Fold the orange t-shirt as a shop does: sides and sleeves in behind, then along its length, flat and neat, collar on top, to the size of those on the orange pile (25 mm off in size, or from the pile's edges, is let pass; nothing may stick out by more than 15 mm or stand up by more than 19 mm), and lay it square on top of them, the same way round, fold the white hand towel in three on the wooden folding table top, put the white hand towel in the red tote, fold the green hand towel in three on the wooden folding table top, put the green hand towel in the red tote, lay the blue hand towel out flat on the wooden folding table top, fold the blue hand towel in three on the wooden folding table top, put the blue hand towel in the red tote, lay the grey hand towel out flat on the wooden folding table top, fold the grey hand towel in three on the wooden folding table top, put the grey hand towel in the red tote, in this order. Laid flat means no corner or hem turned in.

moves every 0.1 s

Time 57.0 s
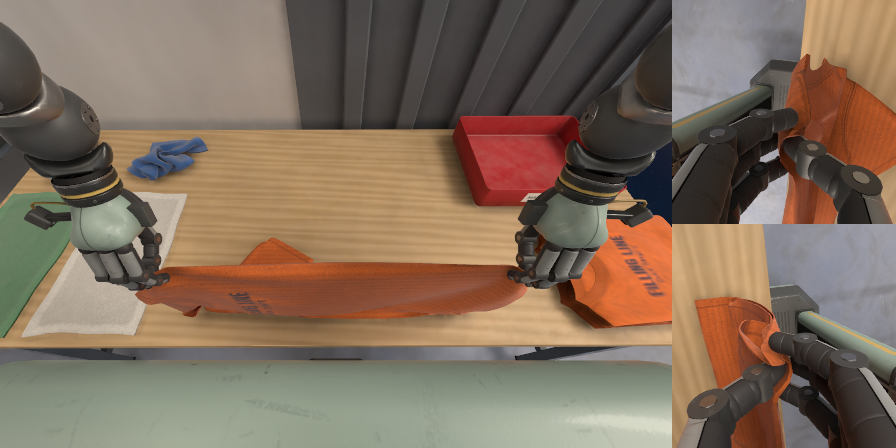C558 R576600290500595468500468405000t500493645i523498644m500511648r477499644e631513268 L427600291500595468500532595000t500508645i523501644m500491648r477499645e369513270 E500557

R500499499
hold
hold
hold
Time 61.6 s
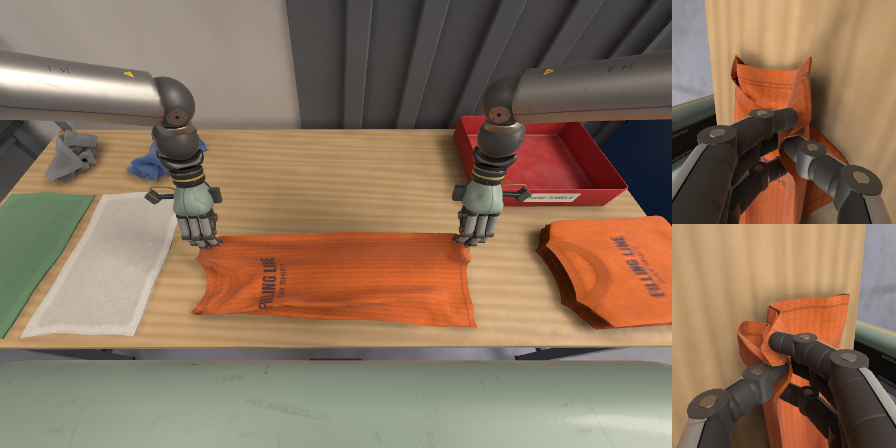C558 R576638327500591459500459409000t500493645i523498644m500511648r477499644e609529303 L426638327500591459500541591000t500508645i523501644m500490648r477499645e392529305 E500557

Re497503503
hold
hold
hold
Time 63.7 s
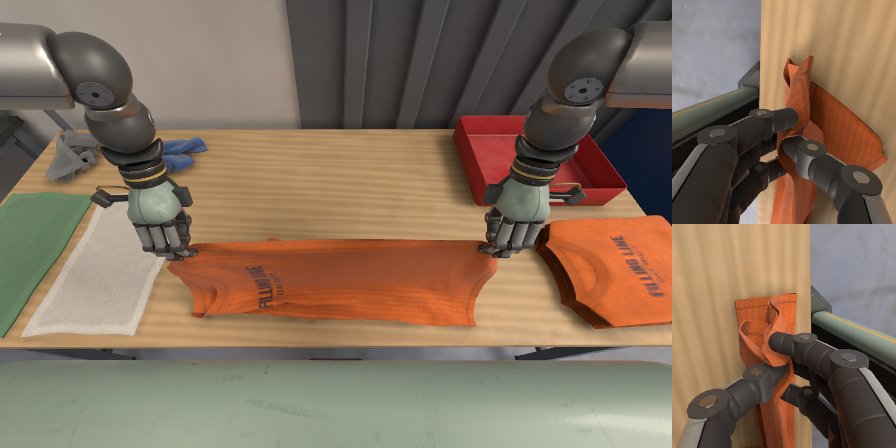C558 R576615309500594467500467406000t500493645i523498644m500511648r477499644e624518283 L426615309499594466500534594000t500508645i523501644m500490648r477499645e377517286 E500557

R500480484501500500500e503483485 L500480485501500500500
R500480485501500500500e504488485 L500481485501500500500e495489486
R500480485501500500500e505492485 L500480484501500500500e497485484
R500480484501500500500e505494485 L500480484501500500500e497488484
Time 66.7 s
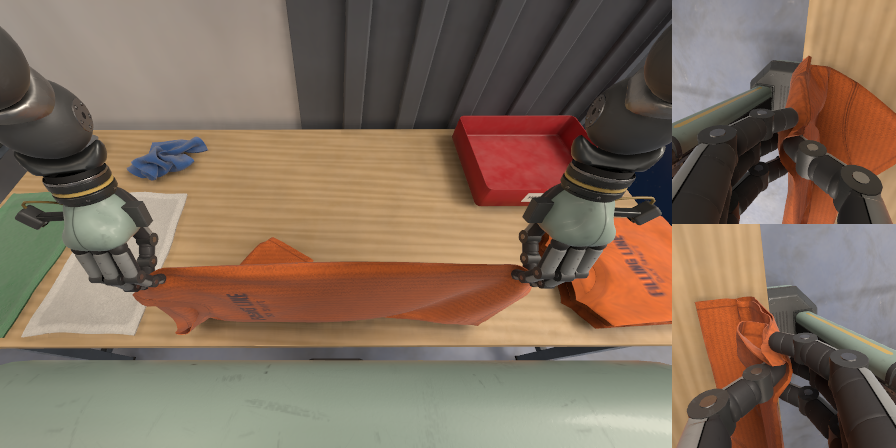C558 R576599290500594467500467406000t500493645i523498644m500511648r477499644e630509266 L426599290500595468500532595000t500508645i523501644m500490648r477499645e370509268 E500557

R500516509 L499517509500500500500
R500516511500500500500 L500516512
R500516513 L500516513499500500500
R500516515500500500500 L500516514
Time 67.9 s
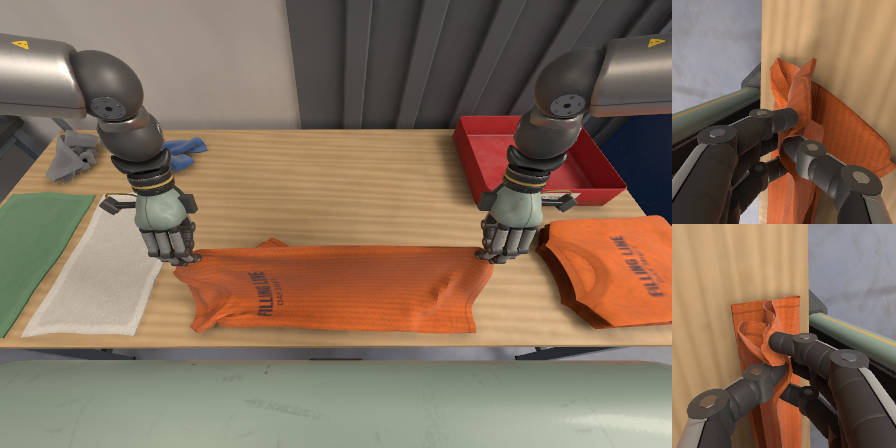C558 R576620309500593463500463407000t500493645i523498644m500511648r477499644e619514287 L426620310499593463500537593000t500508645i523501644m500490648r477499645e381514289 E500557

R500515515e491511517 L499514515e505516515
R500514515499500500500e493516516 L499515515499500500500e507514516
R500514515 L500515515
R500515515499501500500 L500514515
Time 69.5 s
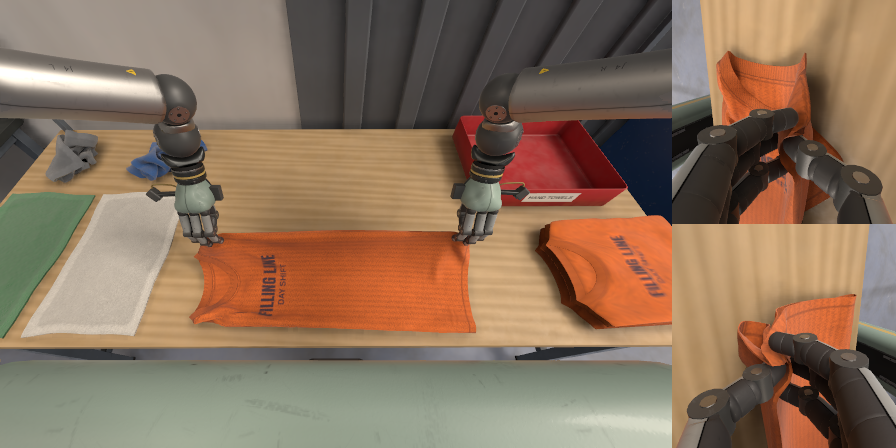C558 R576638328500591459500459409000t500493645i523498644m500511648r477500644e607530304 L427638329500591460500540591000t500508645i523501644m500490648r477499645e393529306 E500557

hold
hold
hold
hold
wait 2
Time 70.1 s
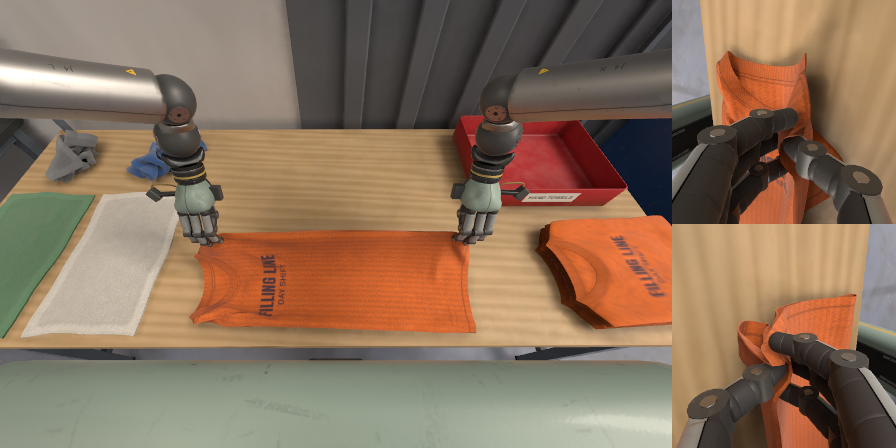C558 R576638328500591459500459409000t500493645i523498644m500511648r477500644e607530304 L426638329500591460500540591000t500508645i523501644m500490648r477499645e393529305 E500557

R500502501 L499502501
R500504503 L499504504
R500507506499500500500 L500507508499500500500
R500509509 L500510511
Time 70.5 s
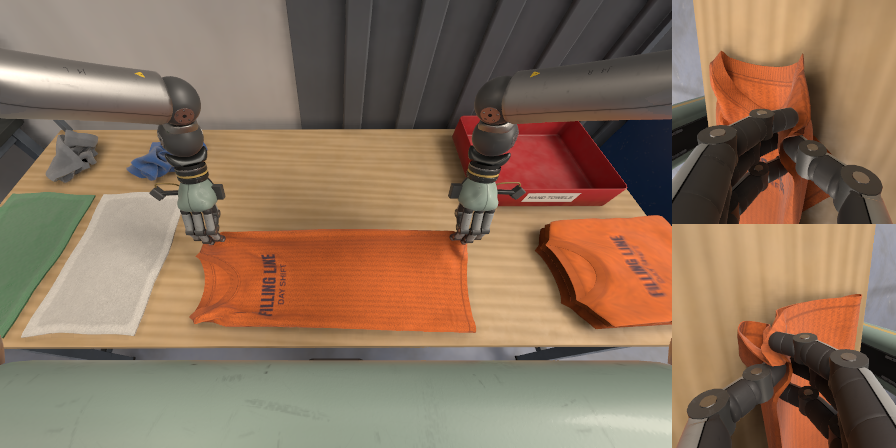C558 R576640330500591458500458409000t500493645i523498644m500511648r477500644e606531306 L426640331500591459500541591000t500508645i523501644m500490648r477499645e395531307 E500557

R500511510 L500511512
R500511510500500500500 L499511511500500500500
R500510509 L500510511
R500510509500500500500 L500511510499500500500
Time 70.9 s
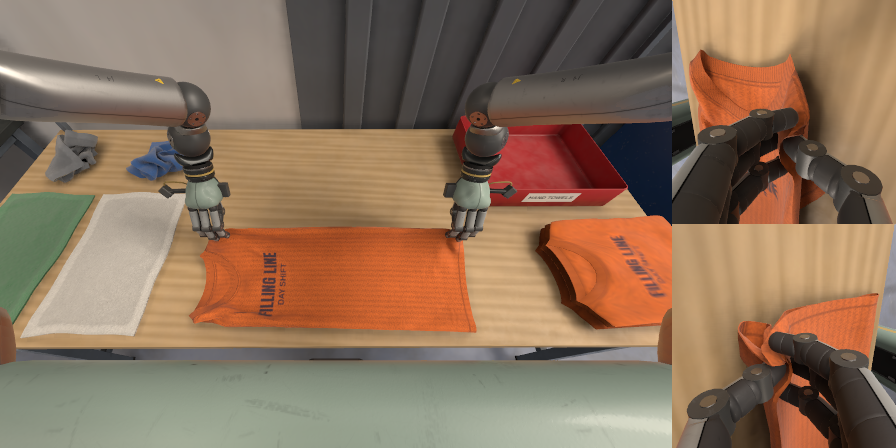C558 R576646335500591458500458409000t500493645i523498644m500511648r477500644e601535309 L426646337500591458500542591000t500508645i523501644m500490648r477499645e400535311 E500557

R500511510 L499511510
R500512510499500500500 L499511511
R501511509 L500511511
R501511509 L500512510499500500500
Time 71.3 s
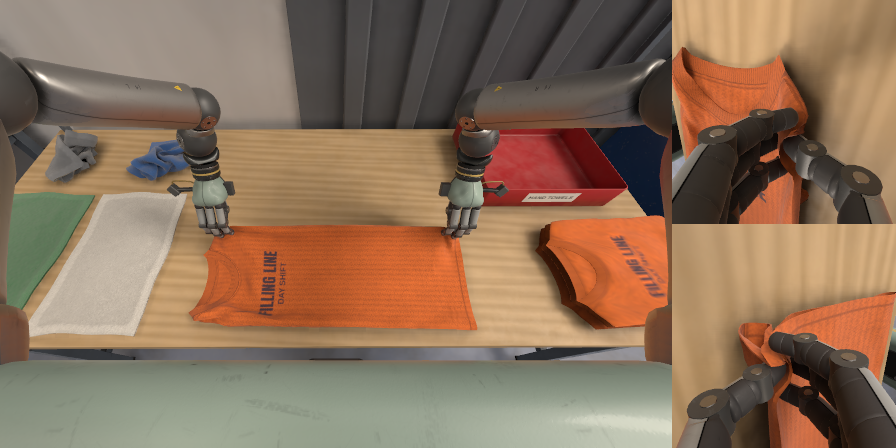C558 R576650339500590456500456410000t500493645i523498644m500511648r477500644e596540313 L426650342500590457500543590000t500508645i523501644m500490648r477499645e406539314 E500557

R500512509500500500500e485519508 L499512509e516520508
R500512509e483521508 L499512509e516520507
R500512510500500500500e482518508 L500512510e518517508
R500512510500500500500e479517508 L500513510500500501500e520517507
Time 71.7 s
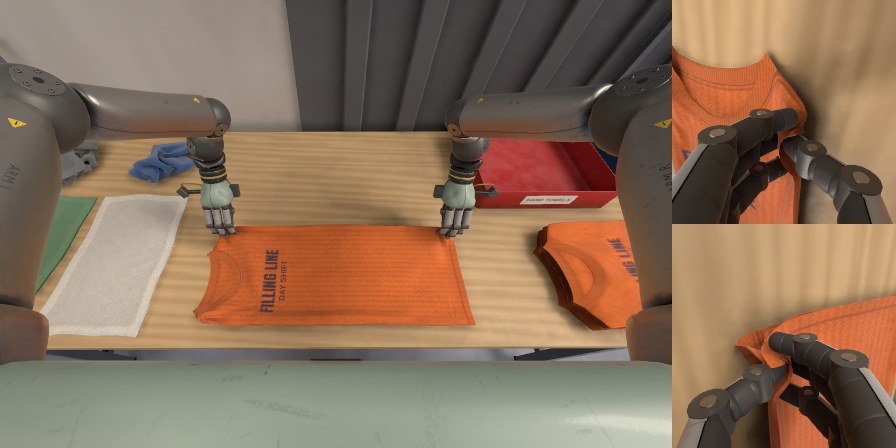C558 R576659345500590456500456410000t500493645i523498644m500511648r477500644e590548316 L426659347500590456500544590000t500508645i523501644m500490648r477499645e412548317 E500557

R500513509 L500513509
R500510509 L500510509500500500500
R500508507 L499507507
R500506504 L500506504
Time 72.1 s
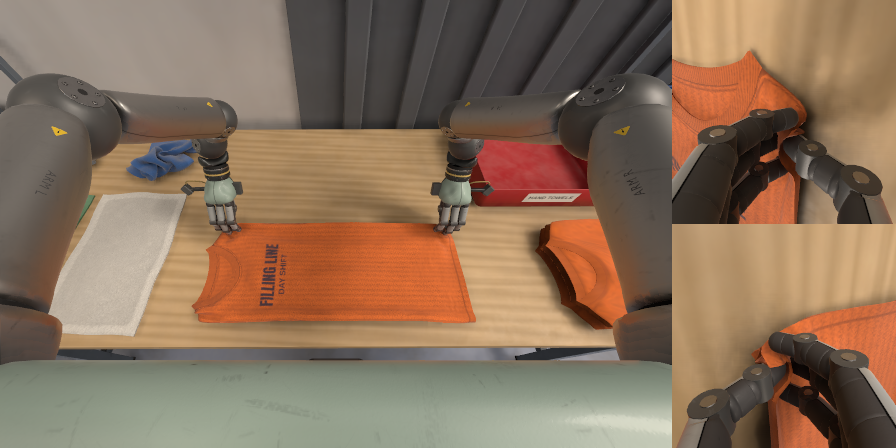C558 R576661348500590455500455410000t500493645i523498644m500511648r477500644e583552318 L426661351500590455500545590000t500508645i523501644m500490648r477499645e419553319 E500557

R500503502 L500503502
hold
R500499498
hold
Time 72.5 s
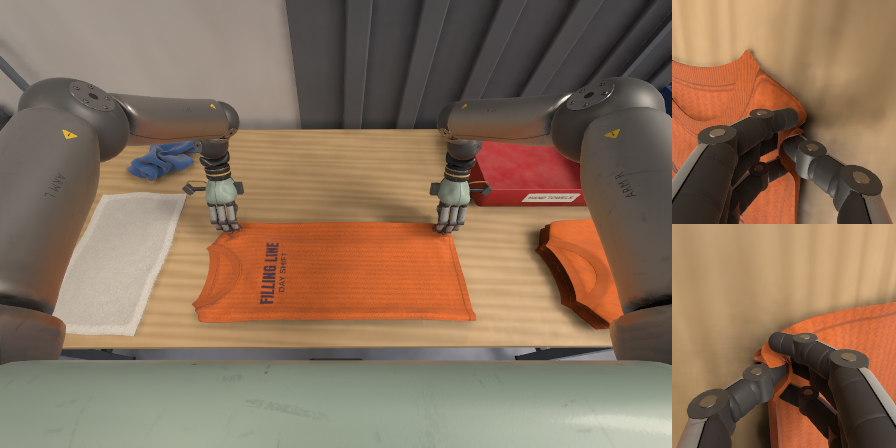C558 R576662349500590456500456410000t500493645i523498644m500511648r477500644e582554318 L426662352500590456500544590000t500508645i523501644m500490648r477499645e420554320 E500557

hold
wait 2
R501499498 L499499497
R501499497
L499499497
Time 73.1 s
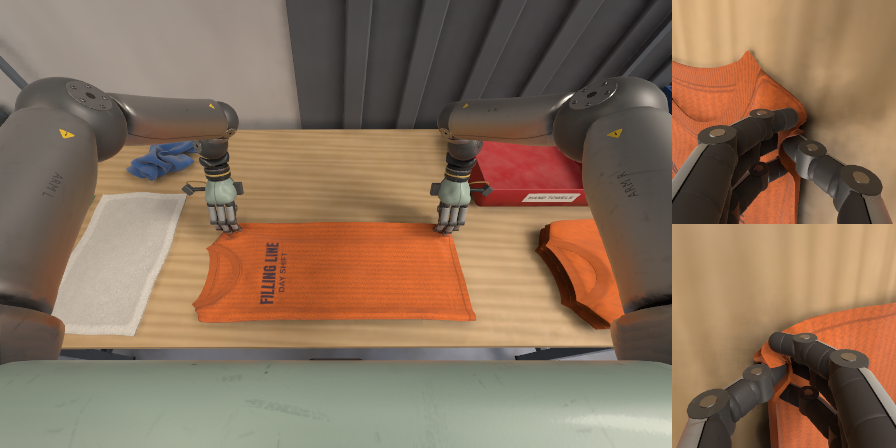C558 R576662349500590456500456410000t500493645i523498644m500511648r477500644e582553318 L426662351500590456500544590000t500508645i523501644m500490648r477499645e420554320 E500557

hold
hold
hold
R500500499 L500500501
R500501500 L500501504
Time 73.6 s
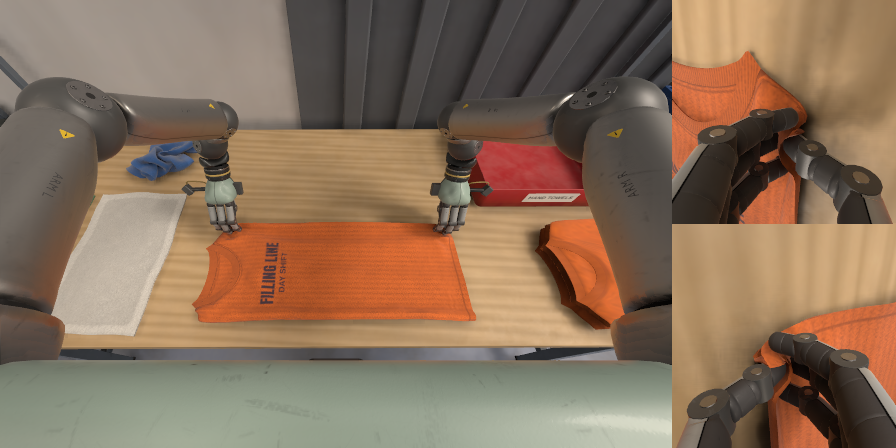C558 R576662349500590456500456410000t500493645i523498644m500511648r477500644e582553318 L426662351500590456500544590000t500508645i523501644m500490648r477499645e420554320 E500557

R500501501 L501501504
R500500501 L501501504501500500500
R500500500501500499500
hold
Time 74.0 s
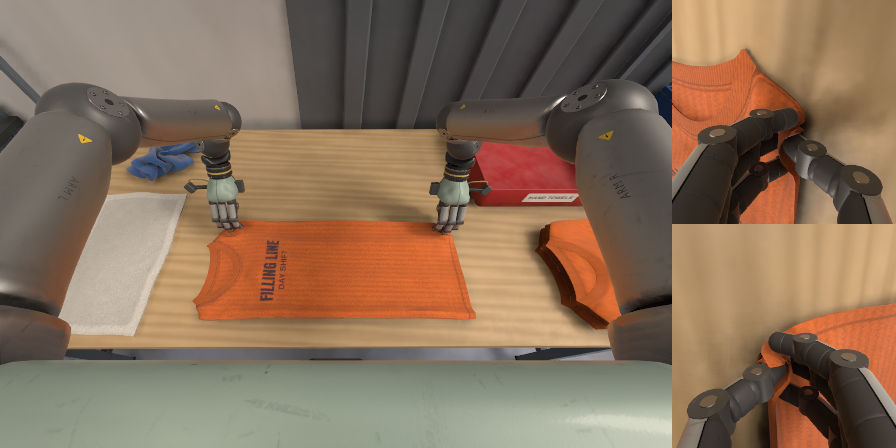C558 R576663350500590456500456410000t500493645i523498644m500511648r477500644e581554318 L426663354500590456500544590000t500508645i523501644m500490648r477499645e423556320 E500557

R500499498500500500500
hold
hold
hold
Rt500514493m500487495r500498499 L500499498t500486493r500504498
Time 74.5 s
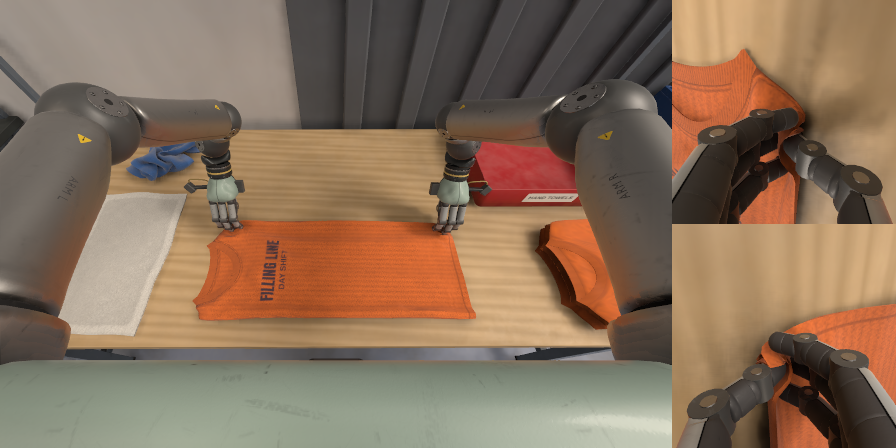C558 R576663350500590456500456410000t500493645i523498644m500511648r477500644e581554319 L426663354500590456500544590000t500508645i523501644m500490648r477499645e423556320 E500557

R499498498501500500500t500506496i500506501m500494497r500505501 Lt500494496i500494501m500505497r500497500
Rt500490499i500517502m500507498r500518502 Lt500509499i500482502m500492498r500483501
Rt500479500i500522502m500515498r500526502 L500498498t500520500i500473502m500485498r500478501
R500498499t500477501i500524502m500517499 L500497499t500522501i500478502m500482499
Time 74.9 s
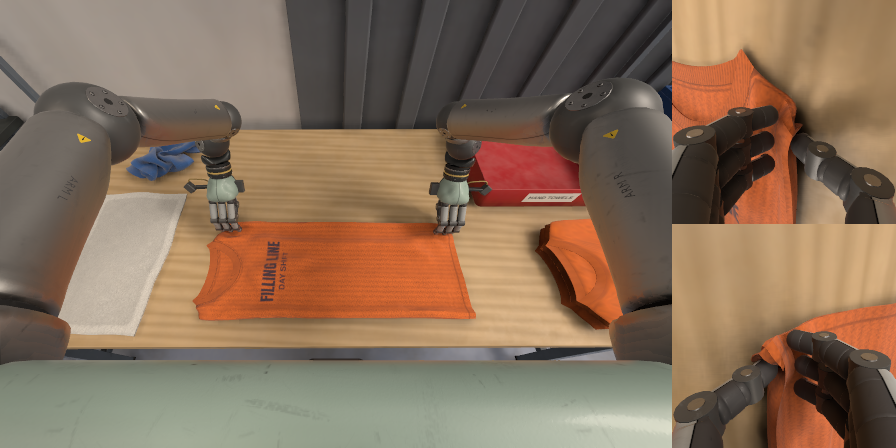C558 R576663350500590457500457410013t500486644i523511645m500516646r477514646e582554318 L426663354500590456500544590013t500515644i523486646m500485646r477486646e423556320 E500557

R500496500501500500500t500484501m500512500r500514500 L501497500501500500500t500515501i500486501m500487500r500486501
R500496502502500500500t500490500r500506500 L501497502502500500500m500494500
R500497504503500500500t500493500 L500497503503500500500
R500497505504500500500t500495500 L500497504503500500500r500498500
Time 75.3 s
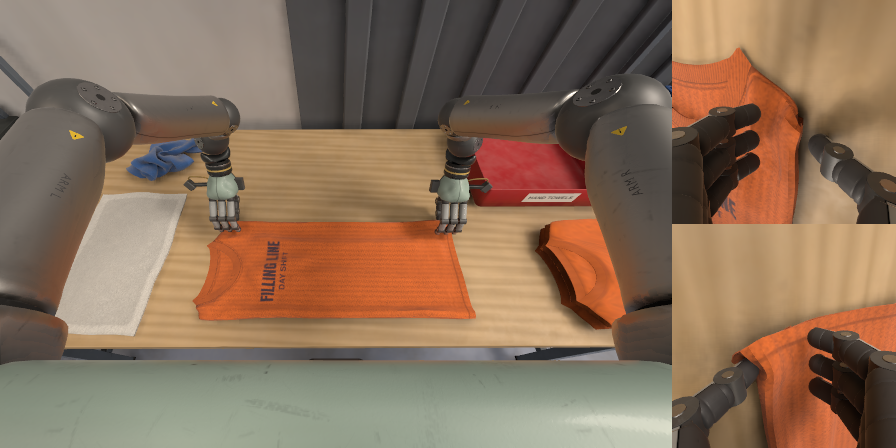C558 R576662352500591459500459409040t500471644i523527647m500528646r477527646e583553318 L427662356500591459500541591039t500529645i523473646m500472646r477473647e422554320 E500557

R500496505504501500500 L500496505504500500500
R500496506504500500500t500500501 L501495506505500500500
R499494506505500500500t500502500 L500494506506500500500
R499490505507500500500e513496496 L500490506506500500500e488497497
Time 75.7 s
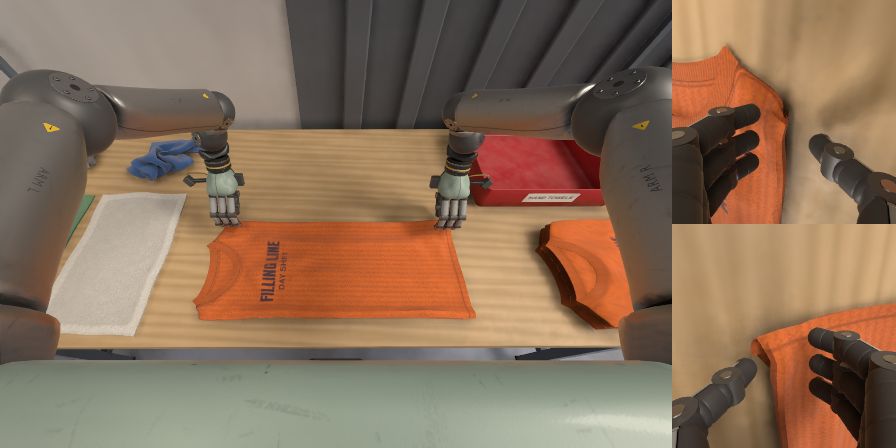C558 R576660356500594466500466406042t500469645i523528647m500528646r477527646e586550317 L427660359500594466500534594040t500530645i523473647m500472646r477472647e418551319 E500557

R501485505508500500500t500502500 L499486504508500500500e480491494
R501481502509500500500 L500481501510500500500e472482491
R500477500511500500500e530482486 L500477500511500500500e469478488
R500476498513500500500 L500476498512500500500
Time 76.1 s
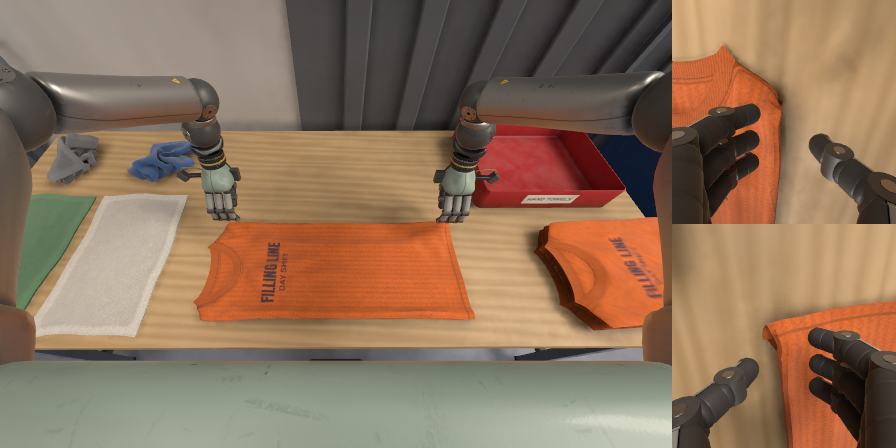C558 R576652357501598481500481402040t500470645i523528647m500528646r477527646e598543312 L426652361499598481500519598040t500530645i523473647m500472646r477472647e406544315 E500557

R500477498512500500500 L501477498512500500500
R499484499508500501500 L501484499508500499500
hold
R500500500 L500500500500500500500
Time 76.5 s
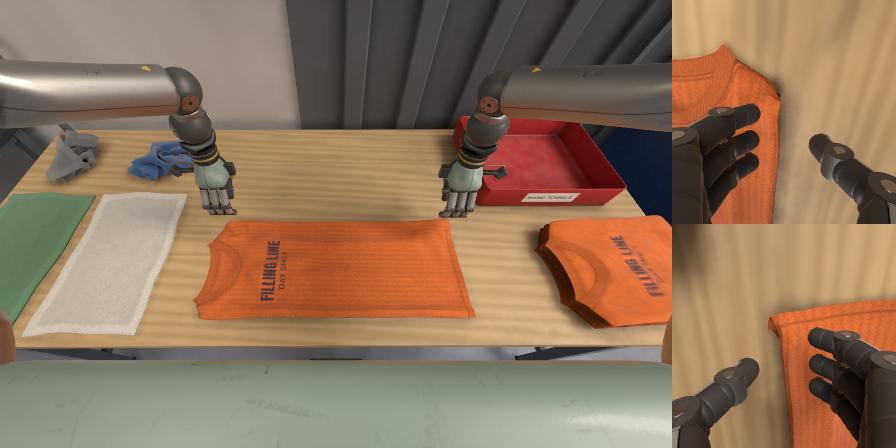C558 R576647358500600491500491400040t500471645i523528647m500528646r477527646e607539307 L427647362500600490500510600040t500530645i523473647m500472646r477472647e396539310 E500557

hold
hold
hold
hold
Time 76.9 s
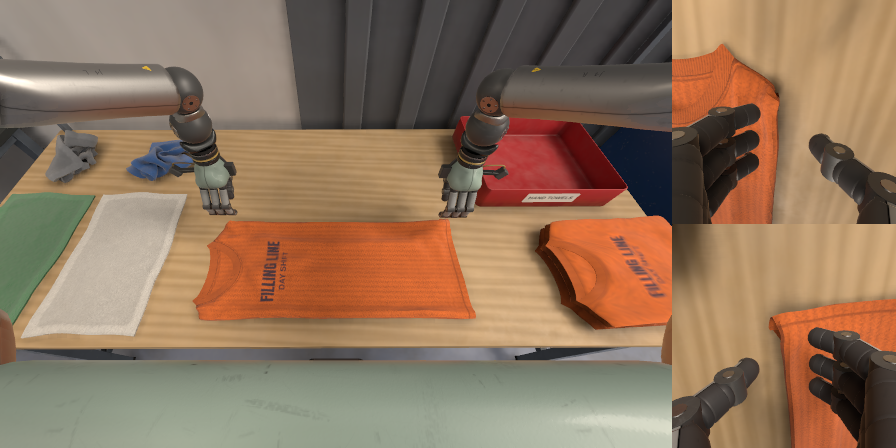C558 R576647357500600490500490400040t500471645i523528647m500528646r477527646e607539306 L427647361500600490500510600040t500530645i523473647m500472646r477472647e397539310 E500557

R500498498 L500498498
hold
hold
hold
R494499491500504500500t500496500i500504500m500503500r500504500 L508499497500503500500t500503500i500496500m500496500r500497500
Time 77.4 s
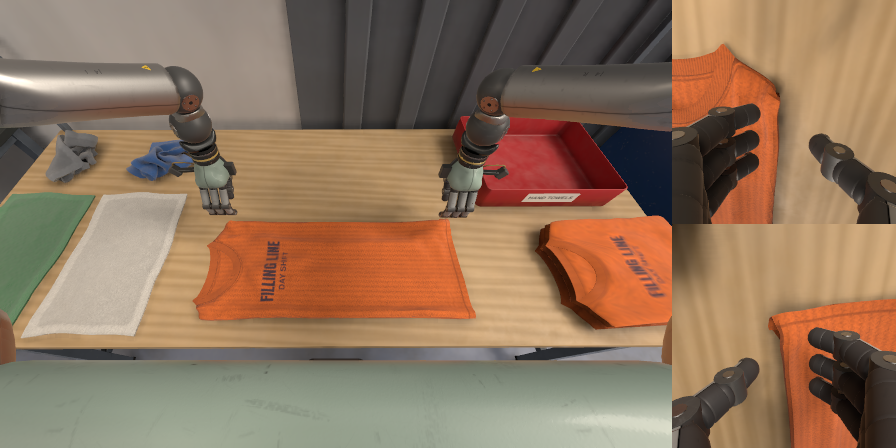C558 R576647357500600490500490400040t500471645i523528647m500528646r477527646e607539306 L427647361500599490500510599040t500530645i523473647m500472646r477472647e397539310 E500557

R488499484501508499500t500493500i500507500m500507500r500507500 L515499496501507500500t500507500i500493500m500493500r500493500
R485499480501512499500t500493500i500507500m500507500r500507500 L520498495502512499500t500507500i500492500m500493500r500492500
R484498478502514500500r500505500 L521498495502515499500i500495500
R481498476502516500500t500497500 L523499495502516499500t500503500r500497500
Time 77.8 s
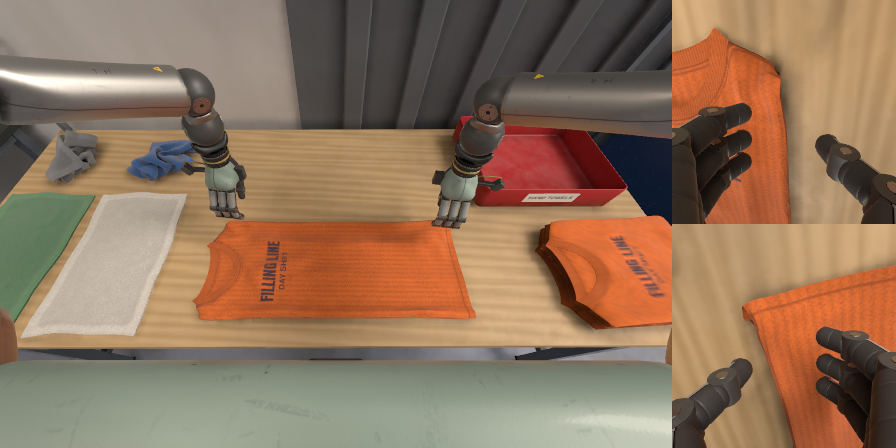C558 R570646350499600492484492402053t500464645i523534647m500535646r477534646e611539304 L434646360499600492517508598052t500536645i523465647m500466646r477465647e399538311 E500557

R480499476501516499500 L524499495502516499500
R480499475501516499500 L525498495502516499500
R480499475501516499500 L525498495501516499500
R480499475502516500500e500501500 L526498494501516499500
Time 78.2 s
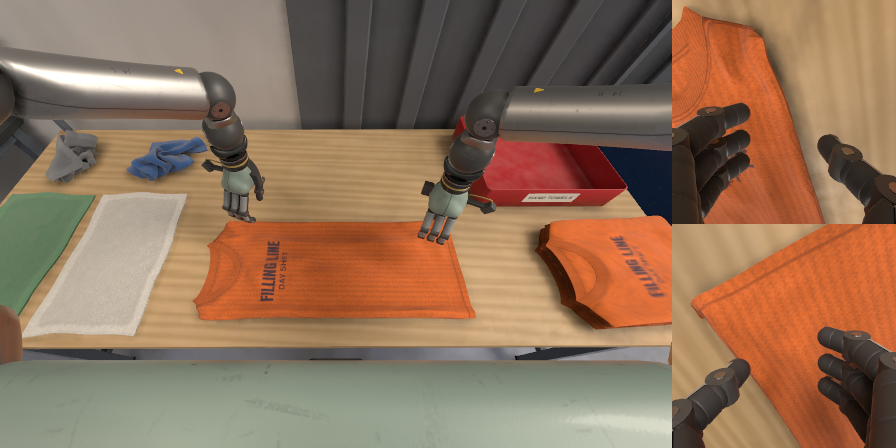C558 R561646340499600495460495408055t500463645i523535647m500535646r477535646e613541302 L445646358499600494540506591054t500537645i523465646m500465646r477464647e404537313 E500557

R479499474502517500500 L526498494502516499500
R479498474501517499500 L525499495502516499500
R479498474501516499500 L525499494502516499500
R479499475501516499500 L526499495502516499500
